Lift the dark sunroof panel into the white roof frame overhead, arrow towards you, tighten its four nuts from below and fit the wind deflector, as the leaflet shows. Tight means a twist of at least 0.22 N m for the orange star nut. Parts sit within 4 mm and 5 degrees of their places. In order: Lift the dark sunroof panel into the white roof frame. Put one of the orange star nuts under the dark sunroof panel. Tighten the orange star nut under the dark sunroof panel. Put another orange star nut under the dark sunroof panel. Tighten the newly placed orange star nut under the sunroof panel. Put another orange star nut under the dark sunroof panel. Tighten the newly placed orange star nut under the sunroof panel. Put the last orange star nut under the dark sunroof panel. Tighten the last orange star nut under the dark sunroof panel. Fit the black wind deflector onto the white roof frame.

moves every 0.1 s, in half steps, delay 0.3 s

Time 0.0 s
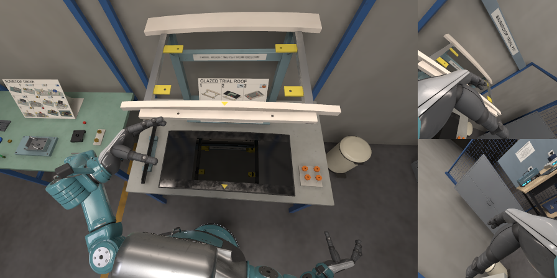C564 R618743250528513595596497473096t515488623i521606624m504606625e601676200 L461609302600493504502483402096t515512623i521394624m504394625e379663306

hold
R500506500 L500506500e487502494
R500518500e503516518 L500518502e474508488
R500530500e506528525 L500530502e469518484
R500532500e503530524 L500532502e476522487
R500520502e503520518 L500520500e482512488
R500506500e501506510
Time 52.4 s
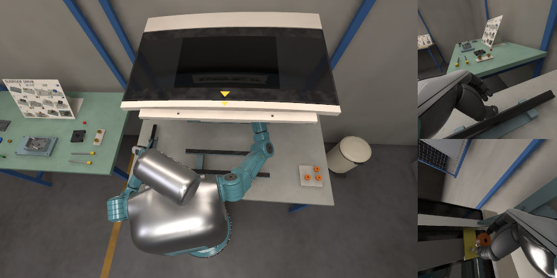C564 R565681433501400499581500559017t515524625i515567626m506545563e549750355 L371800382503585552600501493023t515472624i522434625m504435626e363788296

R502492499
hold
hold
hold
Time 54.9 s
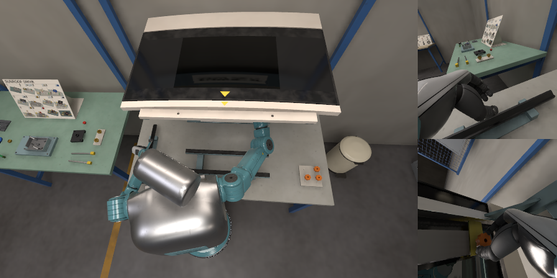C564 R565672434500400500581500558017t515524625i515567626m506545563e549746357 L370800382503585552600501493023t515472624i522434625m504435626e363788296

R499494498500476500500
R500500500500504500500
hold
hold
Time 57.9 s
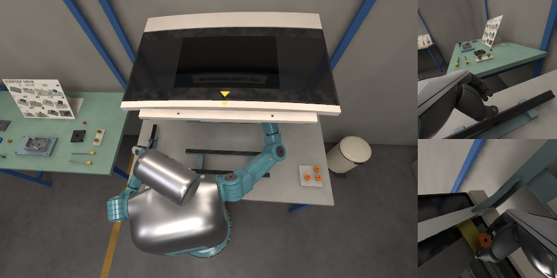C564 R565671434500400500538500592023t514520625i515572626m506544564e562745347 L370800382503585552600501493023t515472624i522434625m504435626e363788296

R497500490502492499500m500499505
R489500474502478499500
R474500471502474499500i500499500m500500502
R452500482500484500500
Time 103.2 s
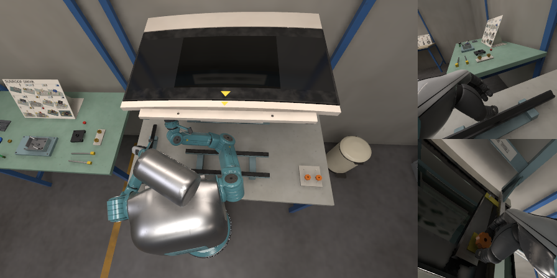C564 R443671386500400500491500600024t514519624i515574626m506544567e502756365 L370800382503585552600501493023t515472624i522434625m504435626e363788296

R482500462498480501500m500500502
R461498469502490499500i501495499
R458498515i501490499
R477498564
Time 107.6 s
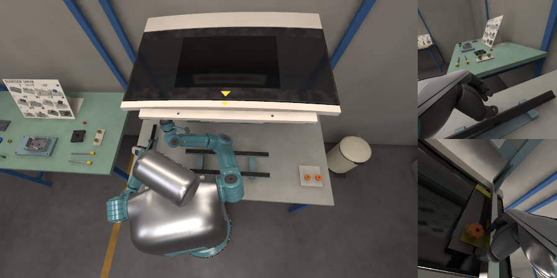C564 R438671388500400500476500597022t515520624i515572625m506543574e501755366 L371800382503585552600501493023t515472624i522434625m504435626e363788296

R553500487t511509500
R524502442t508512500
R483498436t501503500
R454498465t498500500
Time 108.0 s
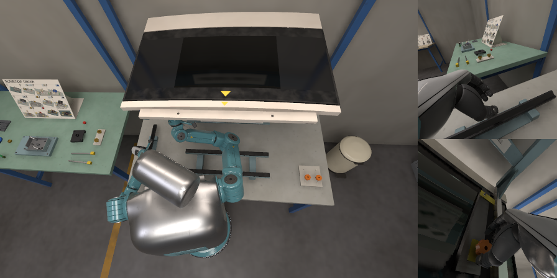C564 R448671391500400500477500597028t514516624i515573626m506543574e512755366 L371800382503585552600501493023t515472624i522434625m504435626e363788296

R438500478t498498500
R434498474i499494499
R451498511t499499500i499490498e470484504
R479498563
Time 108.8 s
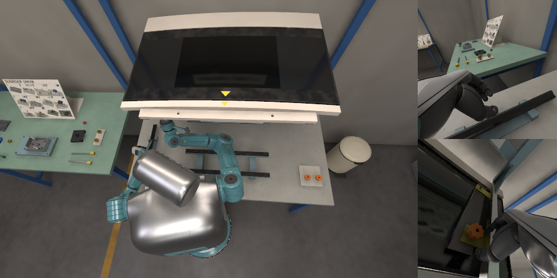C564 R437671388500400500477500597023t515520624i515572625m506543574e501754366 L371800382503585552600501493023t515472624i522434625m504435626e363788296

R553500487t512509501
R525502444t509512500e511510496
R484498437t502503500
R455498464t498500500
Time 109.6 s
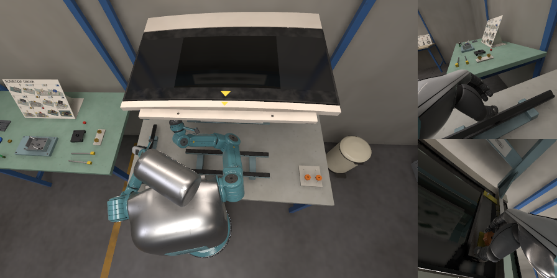C564 R446671382500400501477501597026t517521625i517581626m506543574e504756365 L371800382503585552600501493023t515472624i522434625m504435626e363788296

R518502566i500499500
R542502531i500501500e548496507
R539500491
R528500477t507503500
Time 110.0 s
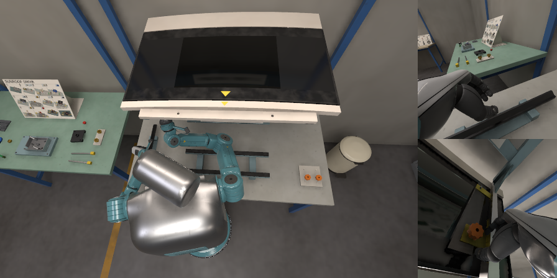C564 R437670388500400500476500597023t515520625i515573626m506543574e501754366 L370800382503585552600501493023t515472624i522434625m504435626e363788296

R513500483t508504500
R499500491t504502500
Rt500501500
hold
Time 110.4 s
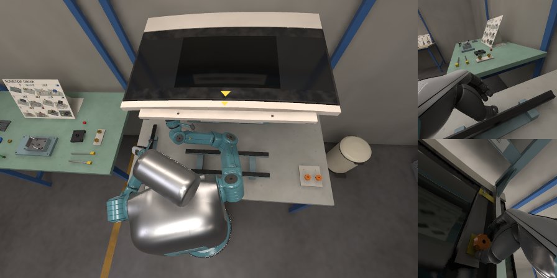C564 R444671386500400500476500597024t515519624i515574626m506543574e506755366 L371800382503585552600501493023t515472624i522434625m504435626e363788296

hold
R504502484t499500500
R502502468
R483502464
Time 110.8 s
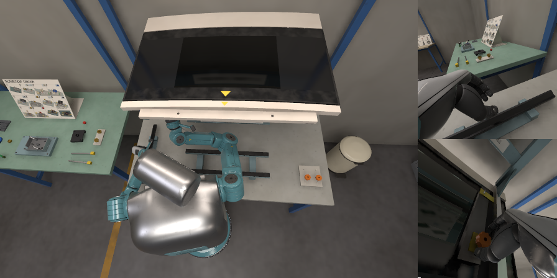C564 R443670386500400500476500597023t516520624i515574626m506543574e505755366 L371800382503585552600501493023t515472624i522434625m504435626e363788296

R461500469i500494499
R460498514i500490499
R478500562i500493499
R514502564i500499500e529486511
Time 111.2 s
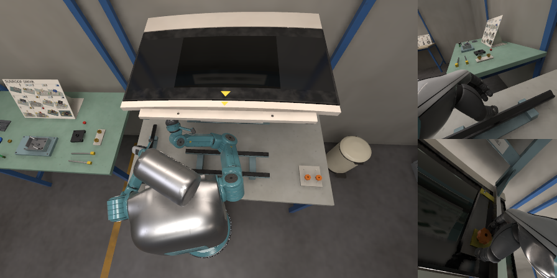C564 R441671381500400501476501597027t515520624i515581626m506543574e501756365 L371801382503585552600501493023t515472624i522434625m504435626e363788296

R545500534i500501500
R559498521t502501500
R564500523t509504500
R553500487t512510500
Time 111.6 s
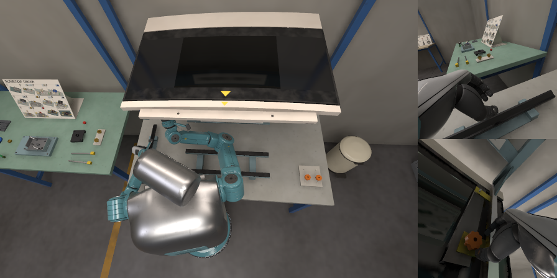C564 R439671389499400500476500597025t510518624i515572625m506543574e504754366 L370801382503585552600501493023t515472624i522434625m504435626e363788296

R524502442t509512499
R483498436t501503500
R455498464t498499500
R441500479e443492501
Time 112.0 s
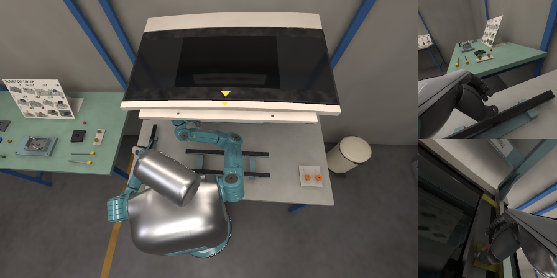C564 R450671388500400500476501597023t516520624i515573625m506543574e512756365 L371801382503585552600501493023t515472624i522434625m504435626e363788296

R430500476i498497500
R438498509i498492499
R473498557i499490499
R520500565i499498500
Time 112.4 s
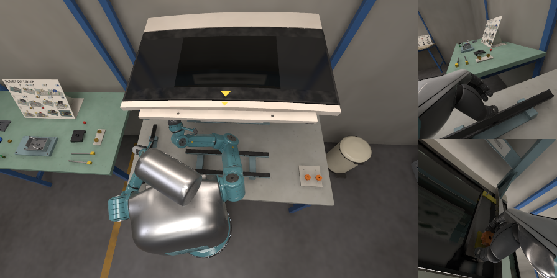C564 R443671382500400501478501597027t516520624i517582626m506543574e501756365 L371800382503585552600501493023t515472624i522434625m504435626e363788296

R544502532
R537500492i500501500
R528498477t509503501i500501500
R516500484t509504501
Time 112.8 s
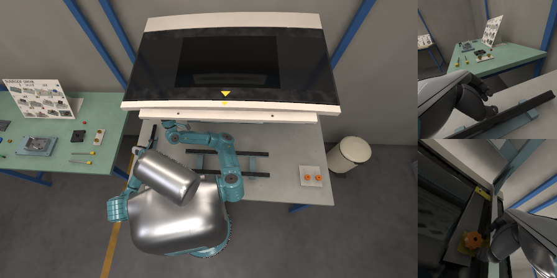C564 R439671389500400500476500597026t509517624i515572625m506543574e504755366 L370801382503585552600501493023t515472624i522434625m504435626e363788295

R502502492t503502500
Rt500501500
Rt498500500
hold
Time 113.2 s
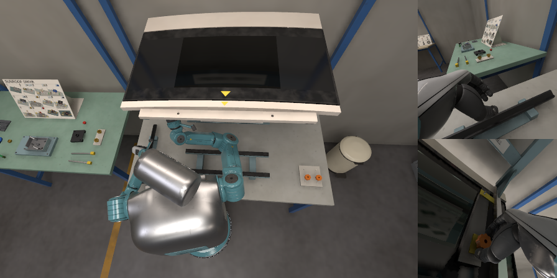C564 R444671386500400500476501597023t517520625i515574625m506543574e506756365 L371800382503585552600501493023t515472624i522434625m504435626e363788296

Rt499505500i500495500
hold
Rt500505500i500495500
Rt500500499
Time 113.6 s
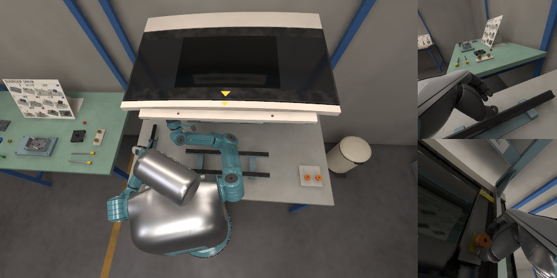C564 R444671386500400500476500597023t515521625i515573625m506543574e506756365 L371800382503585552600501493023t515472624i522434625m504435626e363788296

Rt500508498i501492498
Rt501516496i502485496m500500497
Rt502522494i503480494
R500500500m500500497
R500500500500492500500i503480494m500500497
R500500500500480500500m500500497e522494506
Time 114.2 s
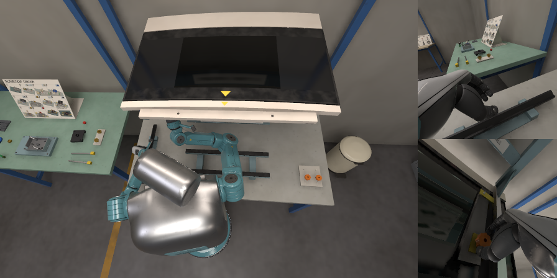C564 R444671386500400500476500597016t515525624i515568625m507543572e506756365 L370800382503585552600501493023t515472624i522434625m504435626e363788296

R500500500500470500500m500500497
R500500500500466500500
R500500500500466500500t506521494m500500497
R497500499500466500500
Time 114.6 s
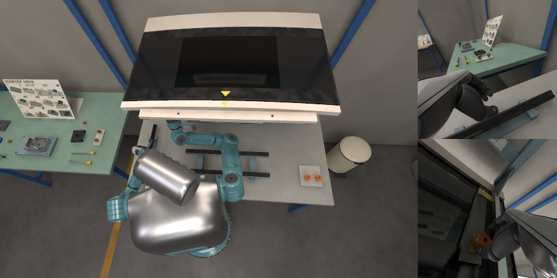C564 R444671386500400500468500595015t513526624i516568625m507544568e509755366 L371801382503585552600501493023t515472624i522434625m504435626e363788296

R497500499500466500500m500500497
R500500500500466500500
R500500500502472499500t508521494i501481494m500501498
hold
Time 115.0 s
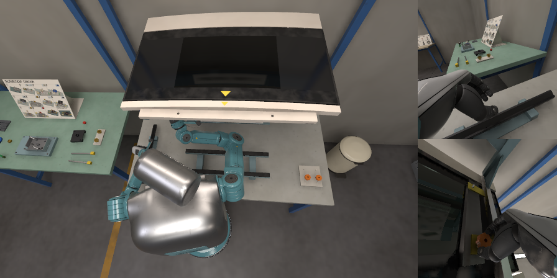C564 R444671386500400501446500584015t511526624i516568625m507544565e515755366 L370800382503585552600501493023t515472624i522434625m504435626e363788296

R500500500500496500500t511521494m500501499
hold
hold
R500500500500488500500
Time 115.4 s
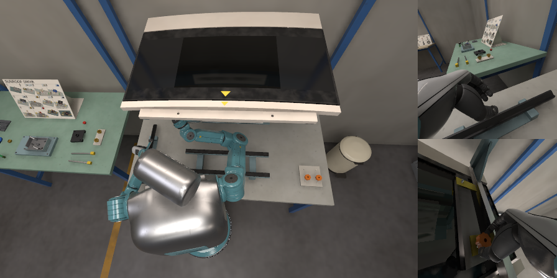C564 R444671386500400500434500575015t510526624i515567625m507545563e518755365 L370800382503585552600501493023t515472624i522434625m504435626e363788296

R500500500500478500500t511521494i502482495
R500500500500474500500
R500500500500476500500
R500500500500484500500t512521494
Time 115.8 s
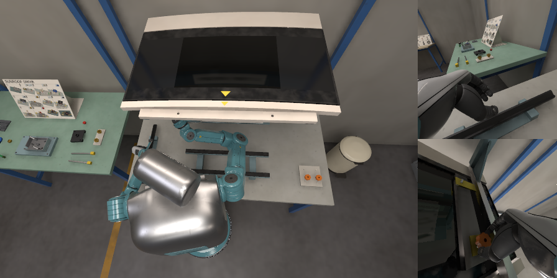C564 R444671386500400500430500572015t511526624i515567625m507545563e520755365 L370800382503585552600501493023t515472624i522434625m504435626e363788296

hold
hold
Rt510516496i501486496
Rt503506499i500495499
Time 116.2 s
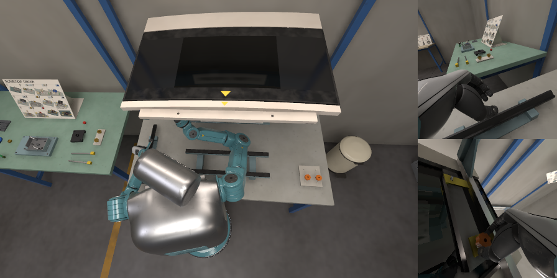C564 R444671386500400500422500562015t511526624i515567625m507545563e522755365 L371800382503585552600501493023t515472624i522434625m504435626e363788296

Rt500499500i500501500
Rt500499500i500501500
Rt500499500i500502500
Rt501498500i500502500
Rt501494500i500506500m500500502
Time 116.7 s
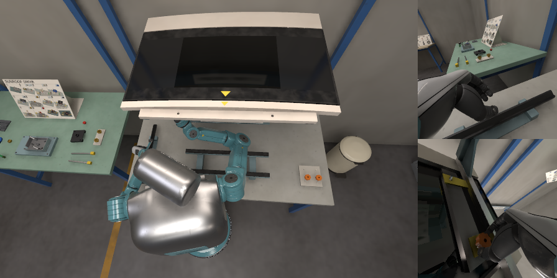C564 R444671386500400501421500562018t511524624i515569625m507545563e522755365 L370800382503585552600501493023t515472624i522434625m504435626e363788296

Rt503493500i500507500m500499506
Rt503495500i500504500m500498507
Rm500499507
Rt502500500m500500506
hold
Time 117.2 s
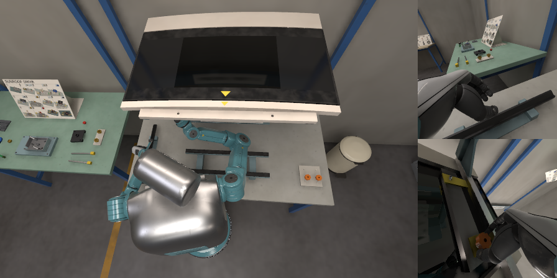C564 R444671386500400500421500562027t513518624i515576625m507544567e522755364 L370800382503585552600501493023t515472624i522434625m504435626e363788296

hold
R500502500e505496501
R500506500
R502516499
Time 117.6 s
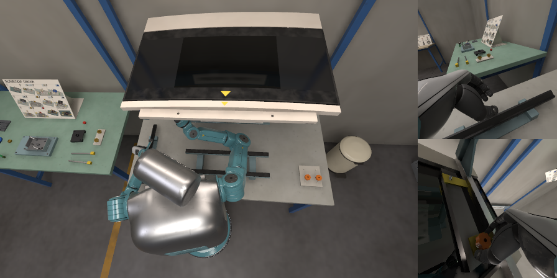C564 R444671386500400500421500562028t515517624i515576625m507543573e522755364 L370800382503585552600501493023t515472624i522434625m504435626e363788296

R500526500
R501542502498500501500
R504556502497498502500
R510566506491498508500
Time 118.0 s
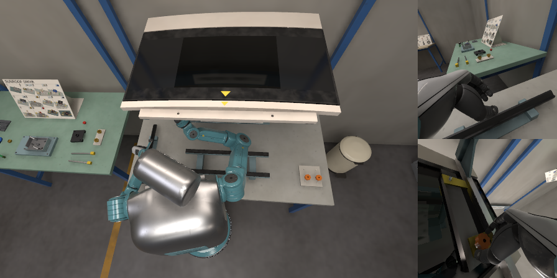C564 R444673386500400501421500562028t515517624i515576625m507543574e523757363 L370800382503585552600501493023t515472624i522434625m504435626e363788296

R517568509482498513500
R527564514476498519500e506542464
R537556520474498522500
R548546527473500525500
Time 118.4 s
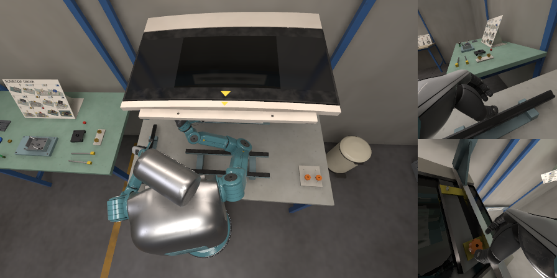C564 R445685387504400506421501561028t515517624i515576625m507543574e524767357 L371800382503585552600501493023t515472624i522434625m504435626e363788296

R556538532472504528500
R564530534476506530500
R572524536477508532500
R580522537480512533500e508514482
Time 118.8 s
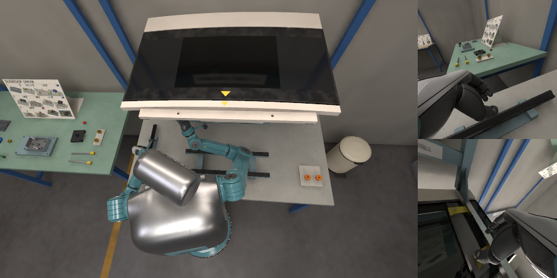C564 R455696392520405524420499560028t515517624i515576625m507543574e525773350 L371800382503585552600501493023t515472624i522434625m504435626e363788296

R582520537480514533500
R588518539482514532500
R593516536484516532500
R597516531487516533500
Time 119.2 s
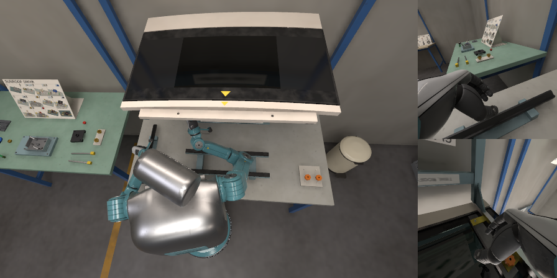C564 R471702400542417536426491566028t515517624i515576625m507543574e527777345 L371800382503585552600501493023t515472624i522434625m504435626e363788296

R599516530487518533500e510504489
R601516526489520532500e510502494
R604516522490520534500e510502494
R603516518491520533500
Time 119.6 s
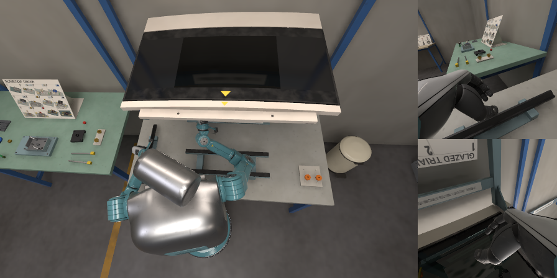C564 R492706407564433538437482575028t515517624i515576625m507543574e529778342 L370800382503585552600501493023t515472624i522434625m504435626e363788296

R605516513494520534500
R606518507494520534500
R607518504494520534500
R607518500496522533500e514498496
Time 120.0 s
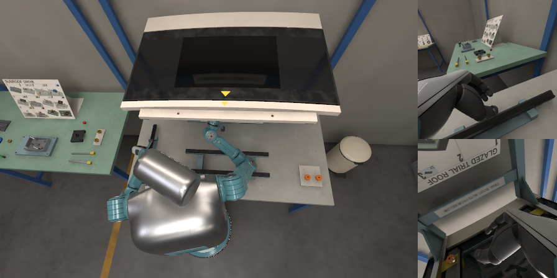C564 R515710411583453531454474585028t515517624i515576625m507543574e532779340 L370800382503585552600501493023t515472624i522434625m504435626e363788296

R605520494498522532500e516496495
R605522489499522533500e515498494
R605524485499522533500
R604526480500522532500
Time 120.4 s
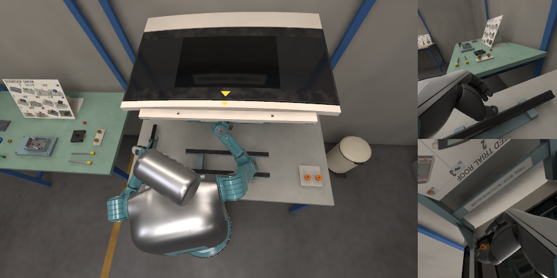C564 R538715411595475518474468591028t515517624i515576625m507543574e535779339 L370800382503585552600501493023t515472624i522434625m504435626e363788296

R603528474500520532500
R600530469501520534500
R596530467503522533500
R594532463505522532500
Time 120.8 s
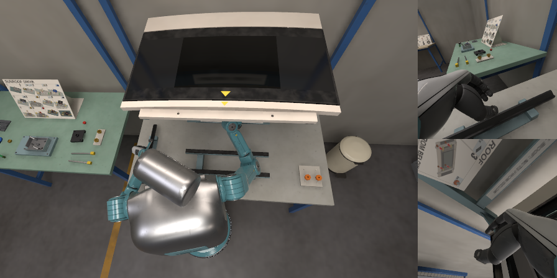C564 R561721406600498503497464593028t515517624i515576625m507543574e537779337 L370800382503585552600501493023t515472624i522434625m504435626e363788296

R592536460505522532500
R589538454506520534500
R584540450506520534500
R581542448508520533500
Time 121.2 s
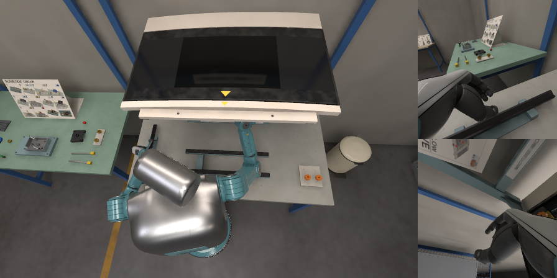C564 R581729398597522488519464591028t515517624i515576625m507543574e539779336 L370800382503585552600501493023t515472624i522434625m504435626e363788296

R576544448508520533500
R571546444508520533500e512500493
R568548442510518533500
R564552439512518532500
